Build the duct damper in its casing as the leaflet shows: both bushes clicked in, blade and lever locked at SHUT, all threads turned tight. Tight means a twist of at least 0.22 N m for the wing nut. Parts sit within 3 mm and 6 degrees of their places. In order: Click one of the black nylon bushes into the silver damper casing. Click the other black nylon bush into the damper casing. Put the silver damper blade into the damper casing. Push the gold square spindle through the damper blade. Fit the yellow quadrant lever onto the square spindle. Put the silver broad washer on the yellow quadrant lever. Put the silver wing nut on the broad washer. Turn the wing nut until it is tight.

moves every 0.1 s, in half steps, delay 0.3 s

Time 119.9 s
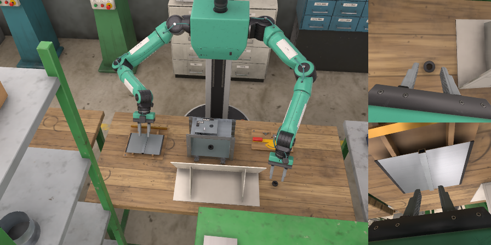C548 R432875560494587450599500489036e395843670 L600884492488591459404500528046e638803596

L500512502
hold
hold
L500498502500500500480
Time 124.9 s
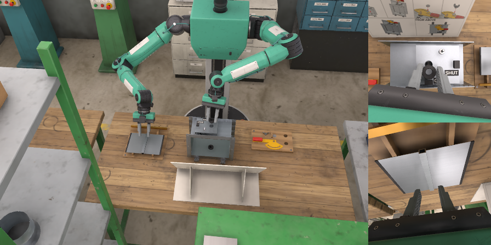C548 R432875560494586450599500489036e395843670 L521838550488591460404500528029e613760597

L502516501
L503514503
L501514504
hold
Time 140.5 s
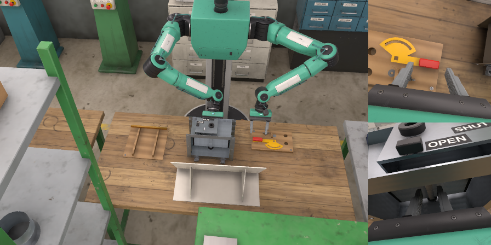C548 R522872558489551415401501513030e450791607 L587879564495590458401500510068e668788615

R429506554521522475500e411506533
R422504543521522475500e405500541
R419510538521520475500e403504550
R418506534519520475500e401504558
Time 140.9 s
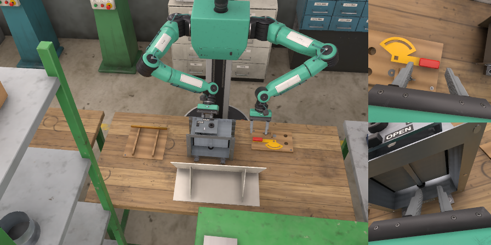C548 R512872571488563423405514527030e437791612 L587878564495590457401500510068e668788615

R415508531521522475500e401504567
R416506526521522475500e406498572
R417504522519520475500e413496576
R417508522519520475500e422496578
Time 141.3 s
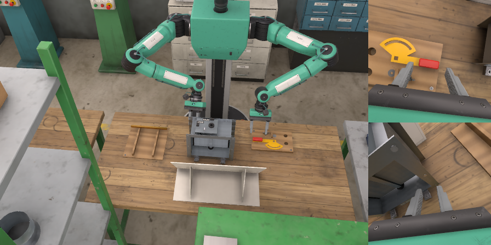C548 R494874578490576436414526544030e416792624 L587879564495590458401500510068e668789615

R416510520521520475500e425498584
R418506517521520475500e435500583
R417506516521522475500e443500581
R416504512519522475500e453498577
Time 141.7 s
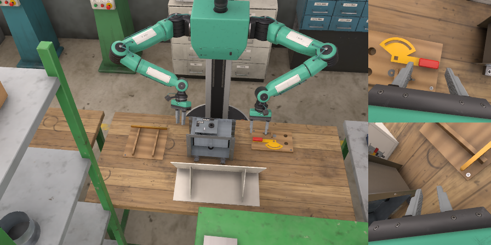C548 R477876582497586449427533560030e399791641 L586879564495590458401500510068e668788615

R416506510519520475500e460500573
R418504511521520475500e465502570
R420502511521520475500e469504567
R420500509519520475500e475502559
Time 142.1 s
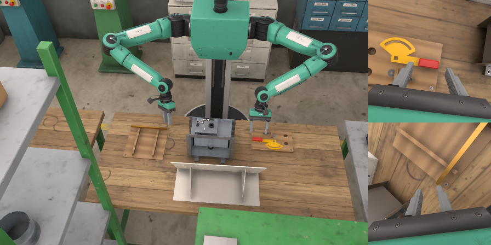C548 R459878584506592462445535575030e387791659 L586879564496590457401500510068e668788615

R420500509519520475500
R418498509519522475500
R418496509521522475500
R420492511521520475500
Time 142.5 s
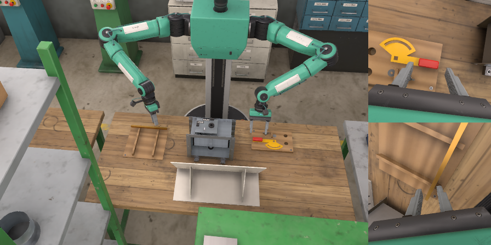C548 R442878586519595474463532587030e382792672 L586879564496590458401500510068e668788615

R422492510519520475500
R422494510519520475500
R428496509521520475500
R436498509521520475500
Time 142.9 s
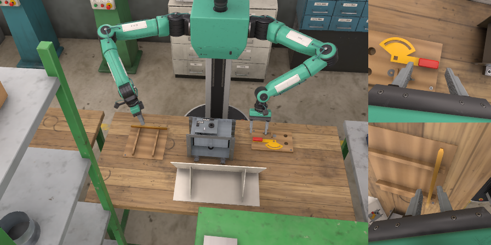C548 R424877588533593484483523596030e379794681 L586879564496590458401500510068e668788615

R452502507519520475500
R469506507519520477500
R485510506516516482500
R495508503511512487500
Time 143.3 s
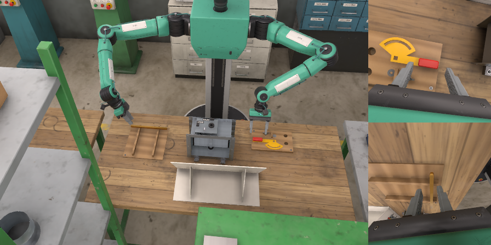C548 R410878589549587491501510599030e379796682 L586879564496590458401500510068e668788615

R500504502506508492500
hold
hold
hold
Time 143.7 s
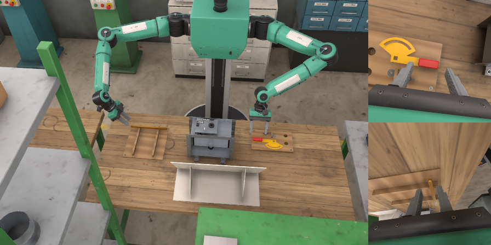C548 R408880590557582494511500599030e380798680 L586879564496590458401500510068e668788615

hold
hold
R504496501
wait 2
R502498501
hold
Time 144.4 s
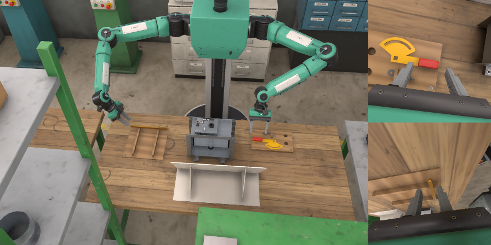C548 R408880590557582494511500599030e380798680 L586879564496590458401500510068e668788615

R502500501
R509508502
R517520502
R523532503
R523536501
R515534503
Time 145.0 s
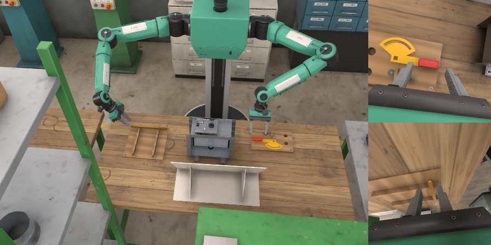C548 R410882590557582494511500599030e380799679 L586879564496590458401500510068e668788615

R507528503
R500520502
R500514500
hold
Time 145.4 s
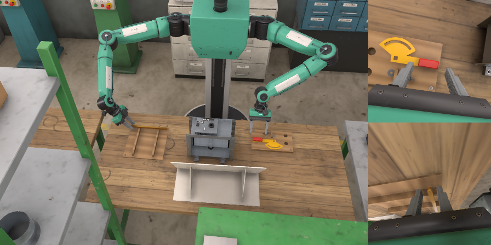C548 R413889590557582494511500599030e381801677 L586879564496590458401500510068e668788615

hold
hold
R503498503500500500469
hold
